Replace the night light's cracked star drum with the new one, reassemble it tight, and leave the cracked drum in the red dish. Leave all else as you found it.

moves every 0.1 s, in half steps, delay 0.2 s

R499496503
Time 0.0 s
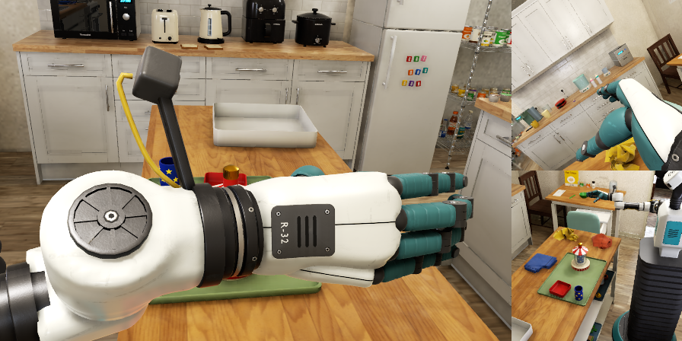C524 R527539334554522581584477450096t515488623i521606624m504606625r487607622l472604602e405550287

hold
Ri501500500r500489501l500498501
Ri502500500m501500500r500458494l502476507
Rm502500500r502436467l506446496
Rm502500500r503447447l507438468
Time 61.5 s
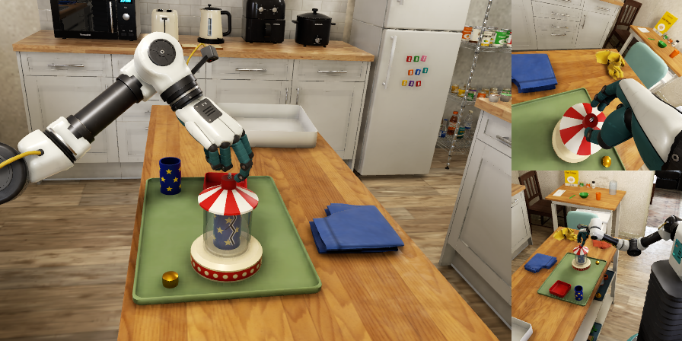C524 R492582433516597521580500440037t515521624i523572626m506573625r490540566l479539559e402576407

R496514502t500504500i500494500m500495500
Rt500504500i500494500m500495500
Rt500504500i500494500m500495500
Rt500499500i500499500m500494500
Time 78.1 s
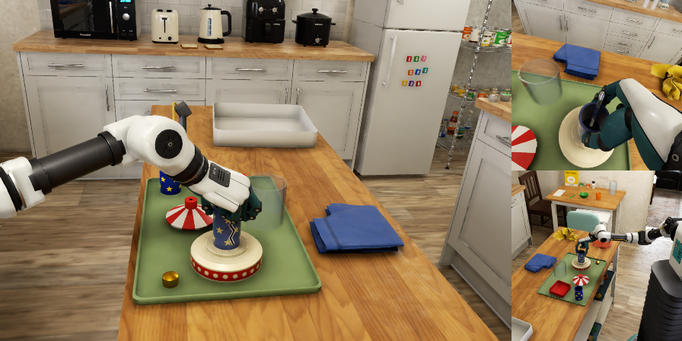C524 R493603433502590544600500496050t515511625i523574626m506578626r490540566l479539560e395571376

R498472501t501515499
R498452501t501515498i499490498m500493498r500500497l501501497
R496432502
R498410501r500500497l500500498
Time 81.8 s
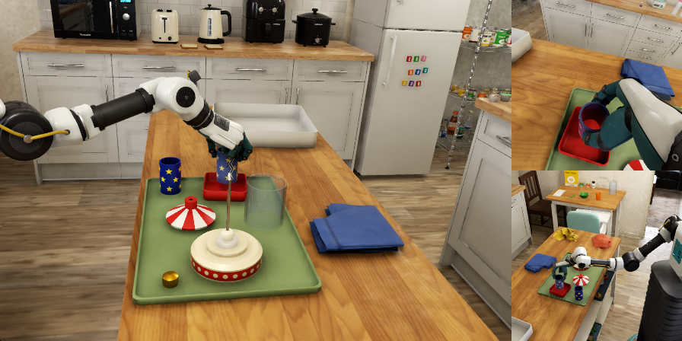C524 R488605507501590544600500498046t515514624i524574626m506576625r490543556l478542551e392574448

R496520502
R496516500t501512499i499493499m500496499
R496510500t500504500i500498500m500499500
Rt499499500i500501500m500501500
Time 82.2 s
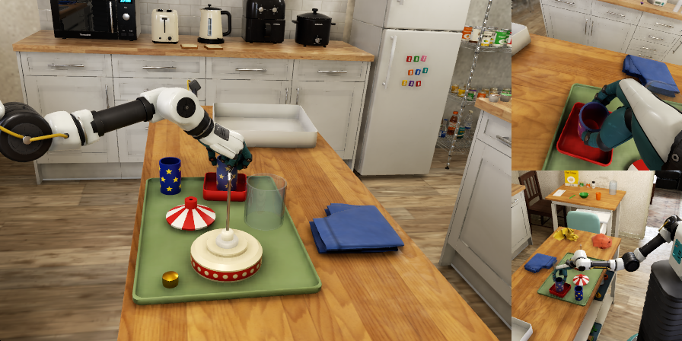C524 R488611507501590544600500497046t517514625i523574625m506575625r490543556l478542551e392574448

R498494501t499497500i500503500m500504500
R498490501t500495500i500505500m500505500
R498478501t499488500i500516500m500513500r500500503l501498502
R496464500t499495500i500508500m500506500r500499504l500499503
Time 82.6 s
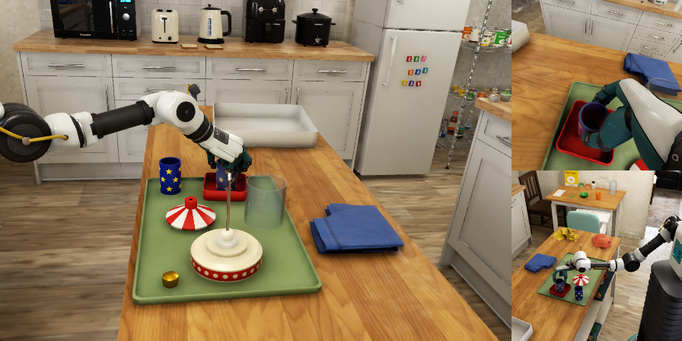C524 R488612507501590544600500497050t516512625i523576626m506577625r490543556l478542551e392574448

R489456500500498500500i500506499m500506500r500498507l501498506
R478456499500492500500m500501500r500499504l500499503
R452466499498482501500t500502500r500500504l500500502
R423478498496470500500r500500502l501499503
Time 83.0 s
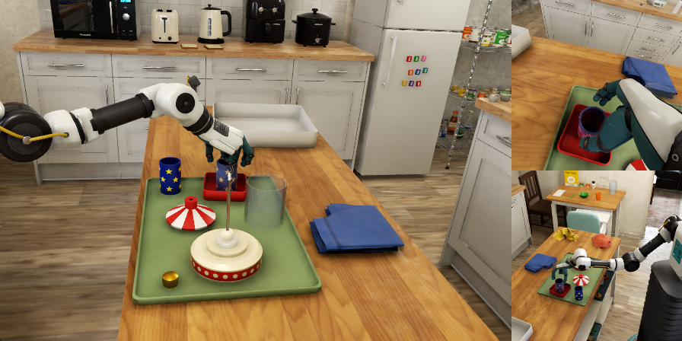C524 R488607507501590544600500498067t515505625i523587626m506586625r490541560l478540554e392574448

R402488499496462500500r500500502
R393492500496458500500r500500502
R398498500497460499500r500500502l500500502
R409502500497464499500r500499501
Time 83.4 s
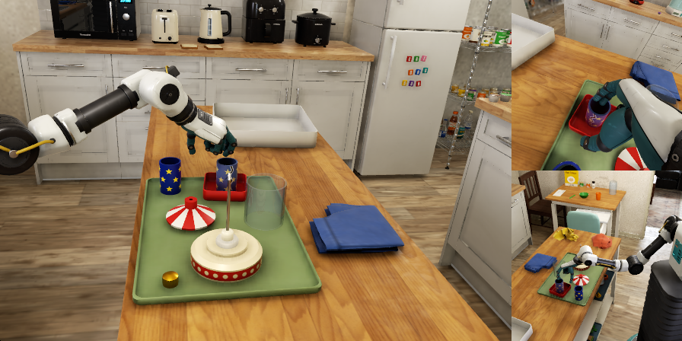C524 R474602506493591541599500517066t515506625i523587625m506587625r490541564l479539558e385581445

R435506500498474501500r500499501
R459506500498484501500
R480504500498492501500
hold
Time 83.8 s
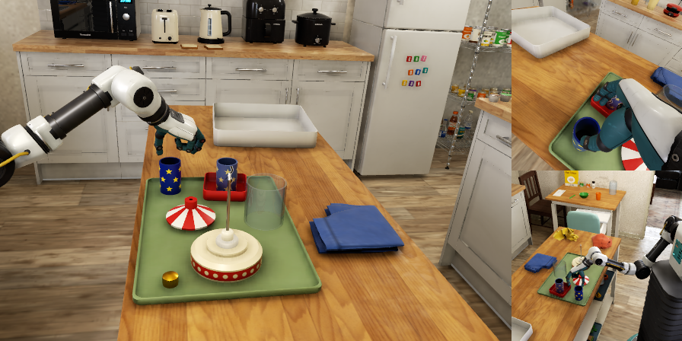C524 R455603506485592536592499540066t515506625i523587625m506587625r490540566l479539560e375587442

hold
hold
R496506500
R495518498503500501500
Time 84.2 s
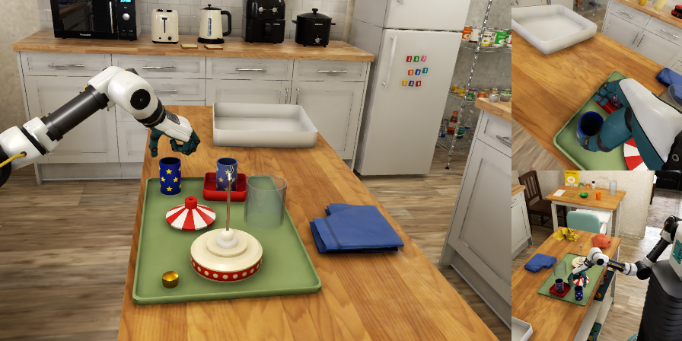C524 R453604506483592535590500543066t515506625i523587625m506587625r490540566l479539560e374588442

R495530498
R497534499t500503499i500494500m500495500
R498532501
R498524501t500504500i500494501m500495500
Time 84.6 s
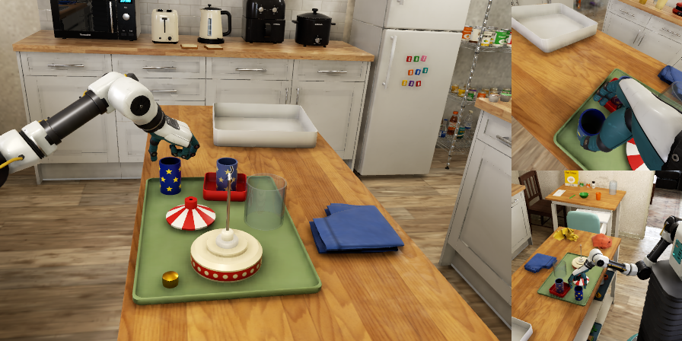C524 R453607506482592536590500543066t515506625i523587625m506587625r490540566l479539560e373589440

R498512501t500506500i500494500m500495500
R497502499m500495500
Ri500495500m500495500
Rt500504500i500495500m500495500
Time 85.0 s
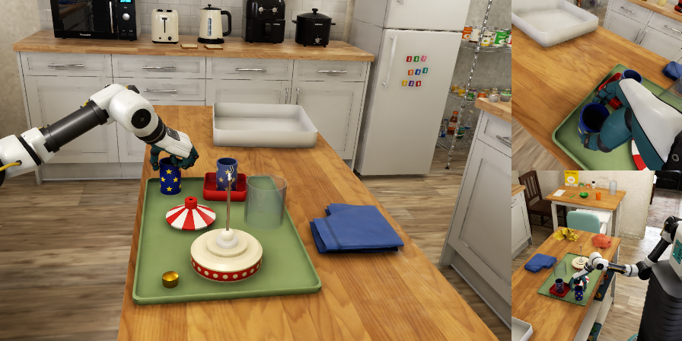C524 R453613506482592536590500543055t515511624i523580625m506582625r490540566l479539560e372589439

Rt499500500i501500500m500499500
Rt500506500i500499500m500498500r500500499l500500499
Rt501512499i500497500m500496499r500500497l501500497
Rt501516498i499494499m500494498
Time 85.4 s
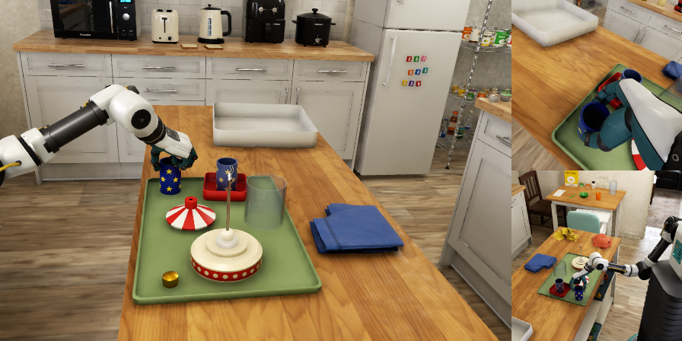C524 R453613506482592536590500543049t515513624i524576625m506577625r490540566l479539560e372589439

Rt501514498i499493499r500500497
Rt501515498i499491499m500491498r500500497l501500497
R496494502
R496486502r500500497
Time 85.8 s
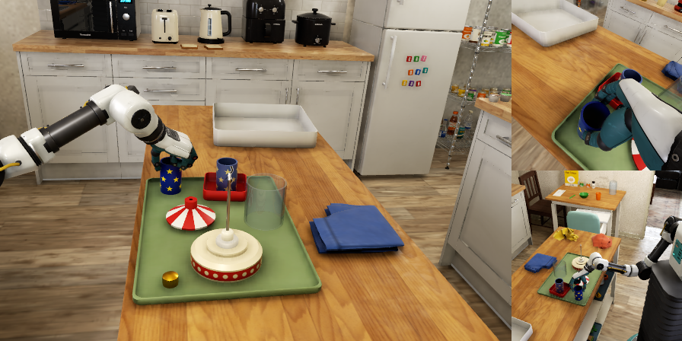C524 R453613506483592536590500543047t515515624i524577625m506578625r490540563l479539557e372589439

R497472499r500500497l500500498
R499450498
R502430495i499493499r500501497l500500498
R508410483
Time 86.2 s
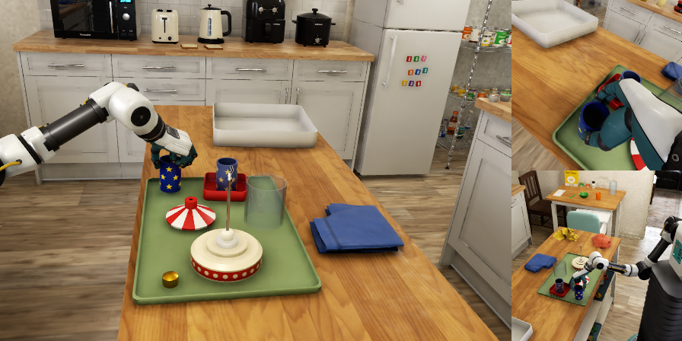C524 R453611506482592536590500543047t515515624i524576626m506577625r490540560l480539554e372589439

R514400468
R523398453r499501499l500501499
R531406441
R536418430
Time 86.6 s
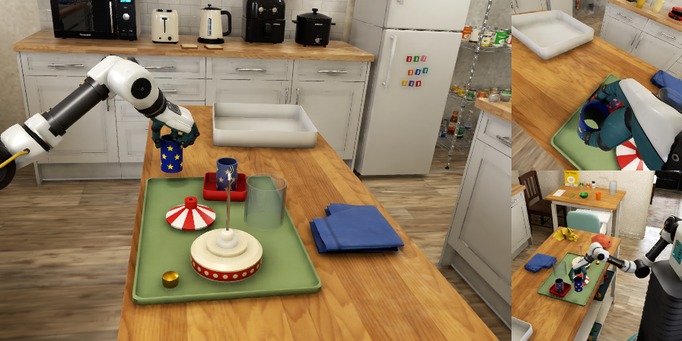C524 R455594502483592536590500543047t515515624i524576626m506577625r491541557l479539553e378587439

R541426422500502500500r500501499l500501499
R545436416
R546446413500502500500
R548456408
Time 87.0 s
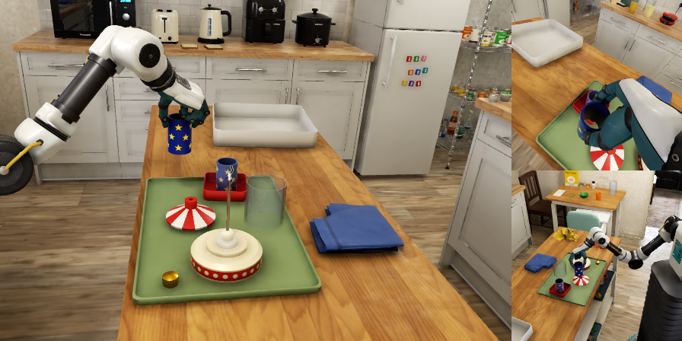C524 R463577488483592536590500543047t515515624i524576626m506577625r490541557l479540552e393581427

R549462405500502500500
R549468405
R551472404500502500500
R552478402500504500500
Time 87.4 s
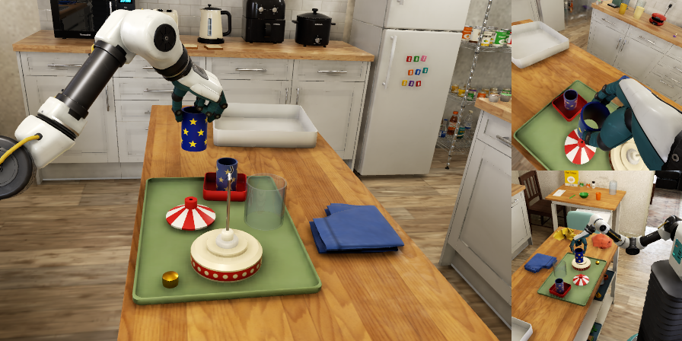C524 R472569471483592536591500542047t515515624i524576626m506577625r490542556l478541551e405572404

R551484404
R550490407499502498500
R547494412499502498500
R534498438
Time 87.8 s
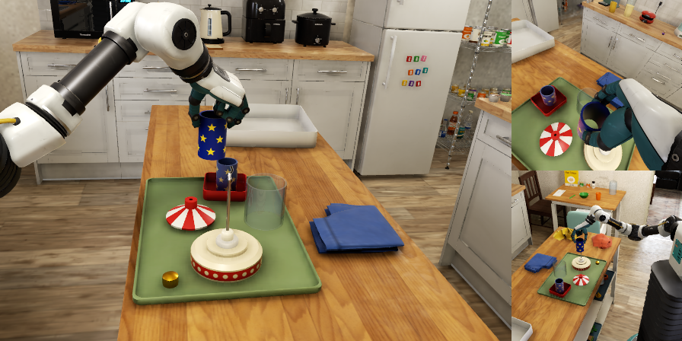C524 R485564448484592537592500540047t515515624i524576626m506577625r490542556l478541551e410559383

R520502461500502500500
R506502484
hold
hold
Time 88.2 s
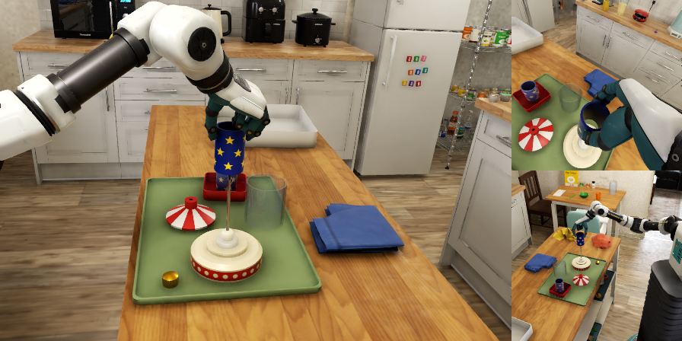C524 R493564434484592537592500539047t515515624i524576626m506577625r490542556l478541551e410551374

hold
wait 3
R496498502
hold
hold
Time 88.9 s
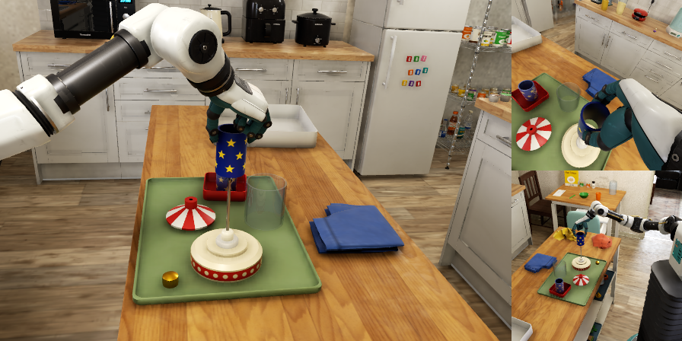C524 R493565433484592537592500539047t515515624i524576626m506577625r490542556l478541551e410551374

hold
R498508501
R498526501t500515498i500493499m500493499r500501500l500501500
R496556502
R496580500499500498500
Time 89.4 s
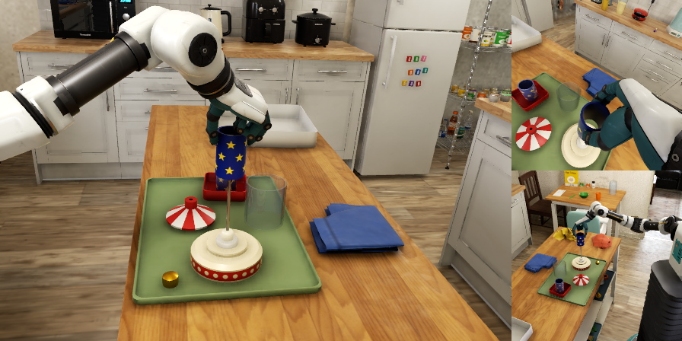C524 R493567433484592537592500539047t515515624i524576626m506577625r490542556l478541551e409551374

R496596500
R496600502
R496590502
R498572501
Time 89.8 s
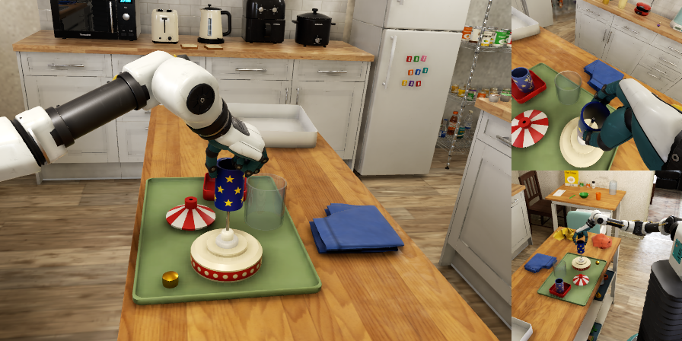C524 R493584433485592536592500539047t515515624i524576626m507577626r490543556l478542551e406557373

R498552501
R496532502
R496520502
R498516501
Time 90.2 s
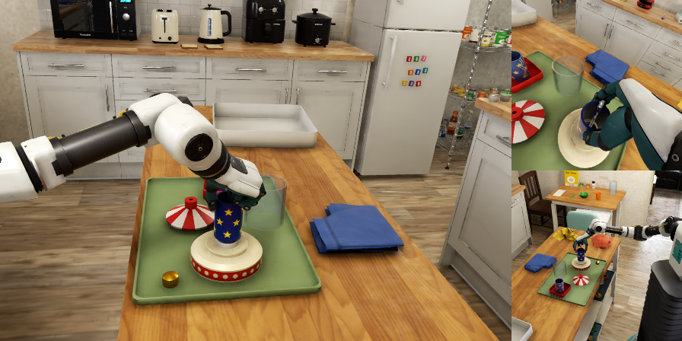C524 R493599433485592536592500539047t515515624i524576626m507577626r490543556l478542551e403564377

R498508501
hold
hold
Rt501511499i499494499m500494499
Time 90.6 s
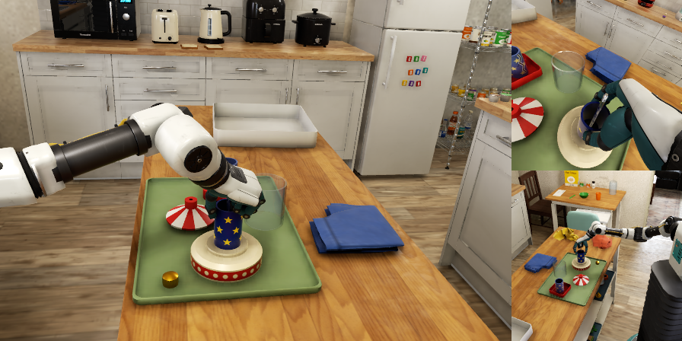C524 R493603433485592536592500539047t515515624i524576626m507577626r490543556l478542551e402566378

R498494501t500504500i500498500m500498500
R498492501t500499500i500501500m500501500
R498488501t500497500i500504500m500503500
R496478502t500495500i500505500m500505500
R496466502t500499500i500503500m500502500r500499502l500499501
R501450506500502500500t500493500i500508500m500508500r500498503l500500502
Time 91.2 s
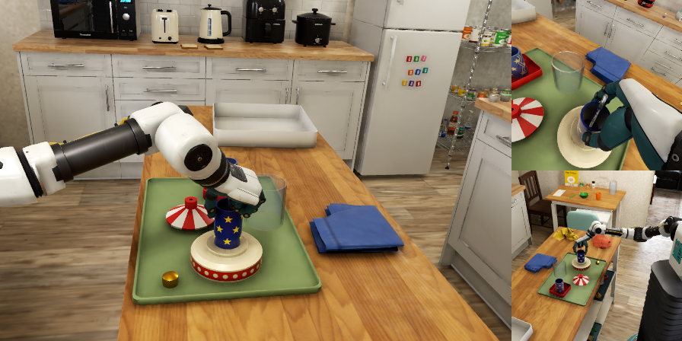C524 R493602433485592536592500539050t515513625i524578626m507579626r490543556l478542551e402565378

R505440517500506500500t500483500i500519500m500518500r500498506l501498505
R518444547500514500500t500477498i499522499m500524499r500500504l501499503
R530462574503522501500i499516499r500500503l500499502
R540480594503526501500t501492498i499508498r500500502l501498503
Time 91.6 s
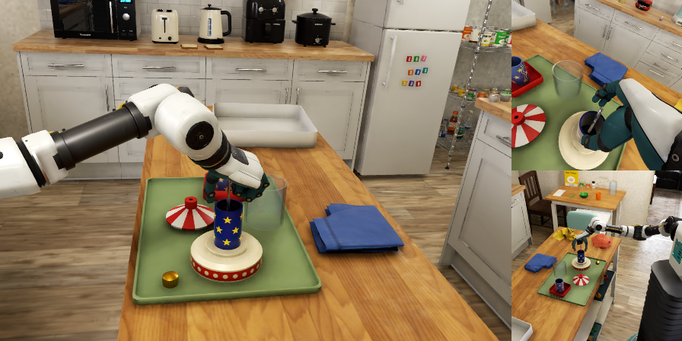C524 R494593435486592537593500537068t515505625i525588626m507588626r490541559l478541553e404563378

R544494599503528501500i500504499
R543506601502530499500r500500502l501499503
R541516596502530499500r500500502
R535530587502526499500r500500502
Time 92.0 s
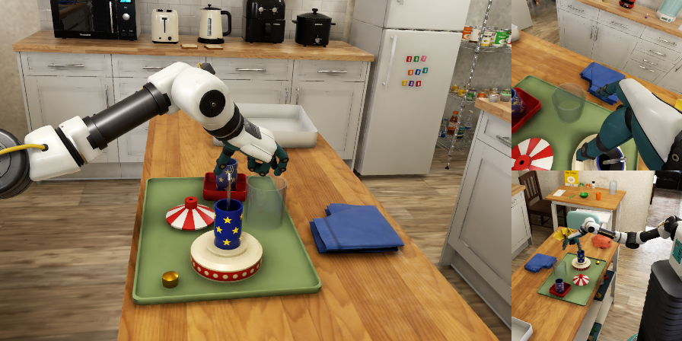C524 R502588452492591541598500520096t515488623i523603625m507606625r490541563l479538557e409568402

R528540571502522499500l500501501
R517542545499514498500r500500501
R506532519
R500518504499502498500
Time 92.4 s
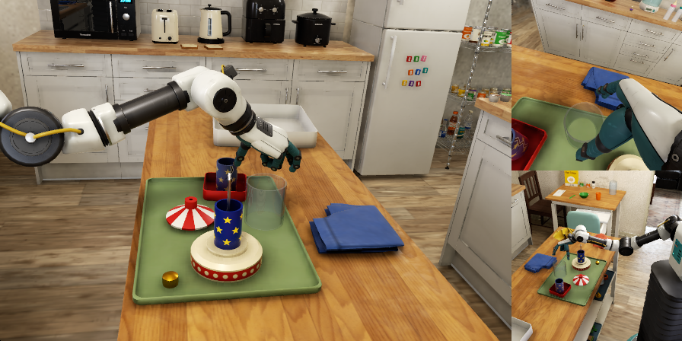C524 R511594470499590543600501502096t515488623i524606624m507606625r490541565l479539559e410565426

hold
hold
hold
hold
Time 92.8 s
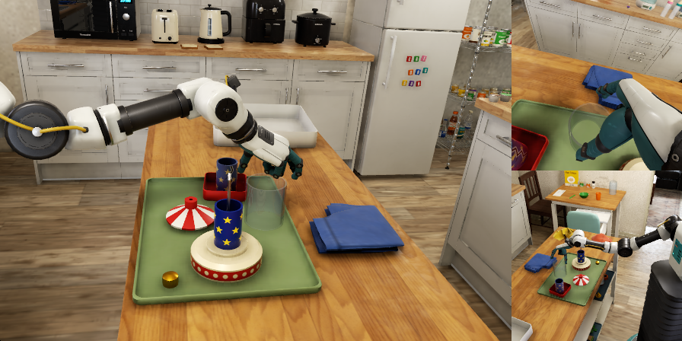C524 R512599473500591542600500499096t515488623i524606624m507606625r490541566l479539559e410565429

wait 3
R496498500
R496506500
R496518502
R496528502500502500500
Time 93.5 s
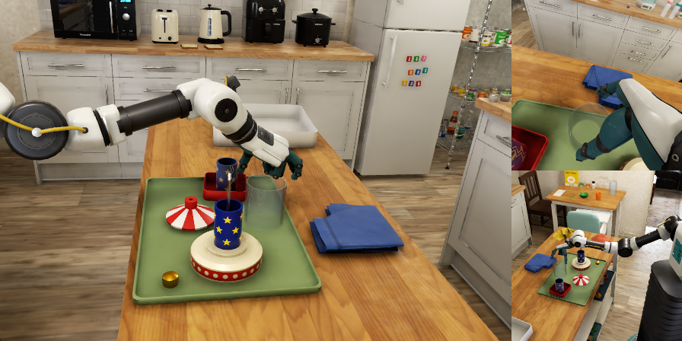C524 R512599473501591542600500499096t515488623i524606624m507606625r490541566l479539559e410565429

R496534502t500510501i500495501m500494500
R496532500
R496524500t500510501i500494501m500494500
R496512500t499502500i500494500m500494500
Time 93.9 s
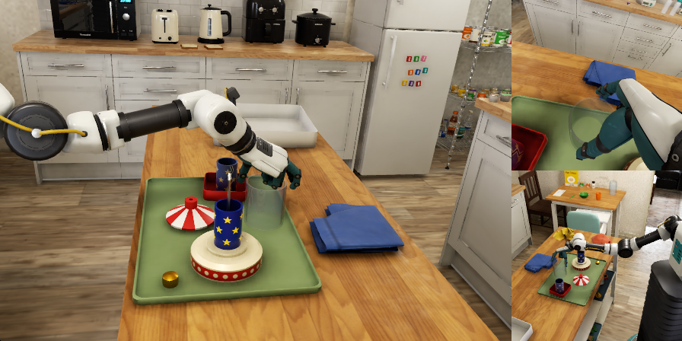C524 R512606473501591542600500498096t515493624i524603625m507603625r490541566l479539559e409566430

Rm500494500
Rt499505501i500499501m500498501
Rt500511502i500499501m500498501r500500499l500500499
Rt500516501i500497501m500496500r500500497l500500497
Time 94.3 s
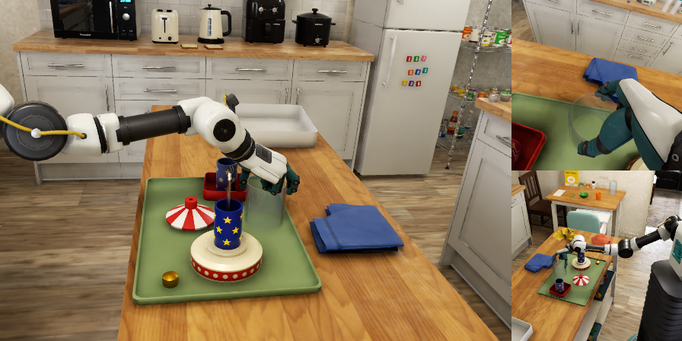C524 R512609473501591542600500498088t516496624i524598625m507598625r490541566l479539559e409566430

Rt500516501i499493501m500494500
Rr500500497
Rm499493501r500500497l501501498
Rl501501498
Rr500500497l501501498
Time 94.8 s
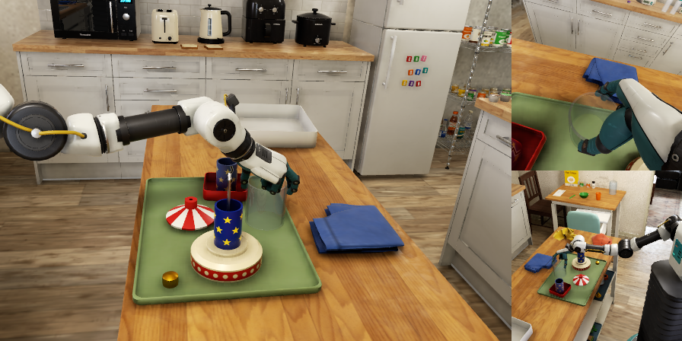C524 R512609473501591542600500498086t516498624i524600625m507599625r490541563l479539557e409566430

R497496499t499514501m500493500l500500498
R497486499r499500497l500500498
R497472499
R496448502r500501498l500501498
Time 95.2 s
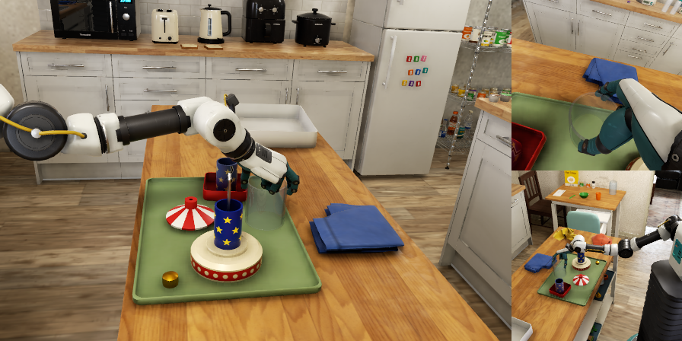C524 R512609473501591542600500498086t516498624i523600625m506599625r491541560l479540554e409566430

R495428498
R492402492
R489388485r499501499l500501499
R486382478
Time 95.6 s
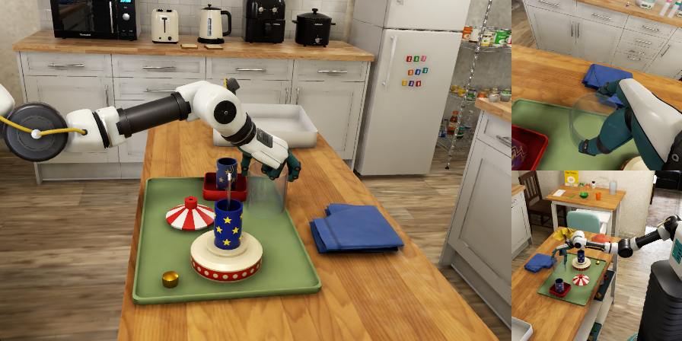C524 R511598473501591542600500498086t515498624i523600625m506599625r490541557l479541552e409566429

R483386470
R478392459
R473396446500500500500
R465408434
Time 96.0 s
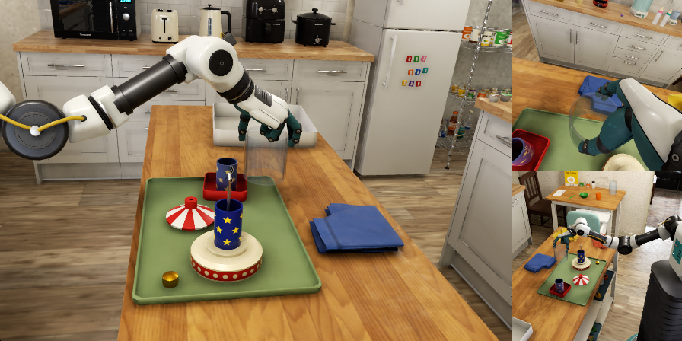C524 R509575468501591542600500498086t515498624i523600625m506599625r490542557l478542551e412563425

R461420423500502500500
R456442412
R453458405
R454484409501500502500
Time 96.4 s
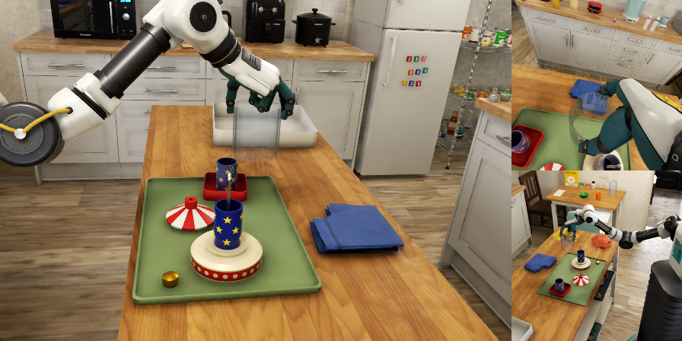C524 R502558453502591542600499496086t515498624i523600625m506599625r490542556l478542551e414561412

R457504419
R467520442
R479524470t502514501r500501499
R490518491
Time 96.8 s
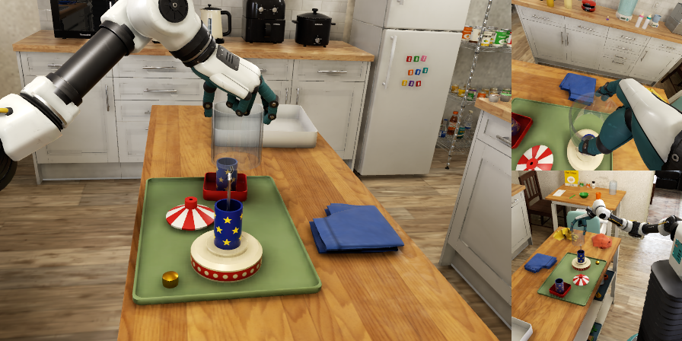C524 R493556435502591542600500496086t515498624i523600625m506599625r490542556l478542551e410556381

hold
R501498502
hold
hold
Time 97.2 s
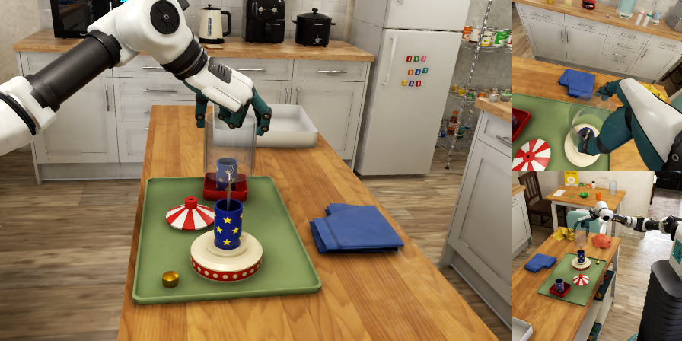C524 R492560433502590543600500496086t516498624i523600625m506599625r490543556l478542551e406551369

hold
hold
R498496501
hold
Rt500514501
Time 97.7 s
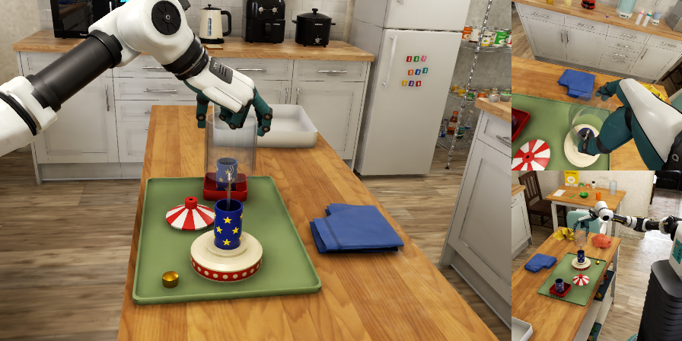C524 R492560432502590543600500496086t516498624i523600625m506599625r490543556l478542551e406551369

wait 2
R498510501
R499528503
R500558504
R500584504
R499600503
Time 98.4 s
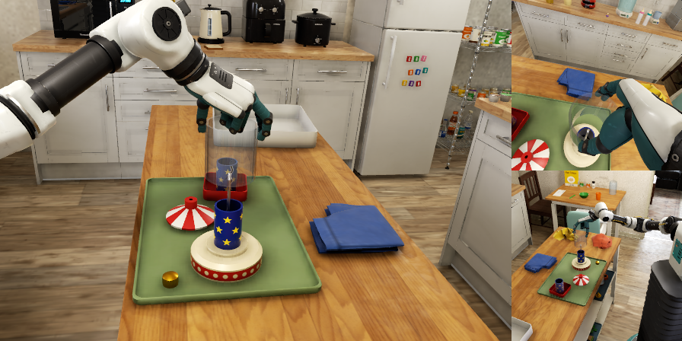C524 R492563432502591543600500496086t516498624i523600625m506599625r490543556l478542551e406553369

R498604501
R498594501
R496580502
R496554502
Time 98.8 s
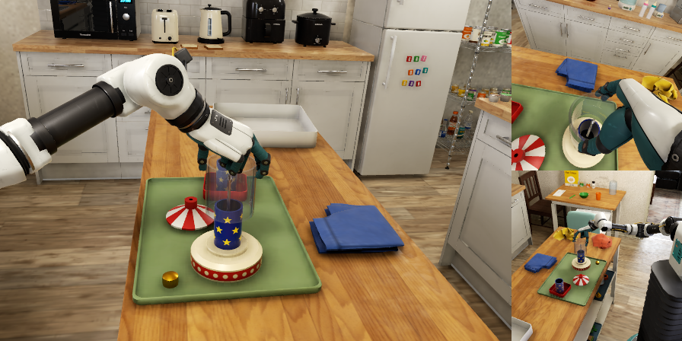C524 R493583433501591543600500496086t516498624i523600625m506599625r490543556l478542551e400562371

R498536501
R498522501499502498500
R498518501
R498508501
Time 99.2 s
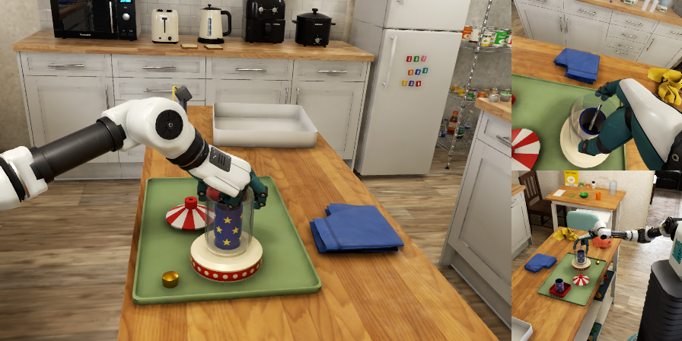C524 R493597433501590543600500496086t516498624i523600625m506599625r490543556l478542551e396569375

Rt498514501i501493501
hold
hold
Rt499507501i500497501m500497500
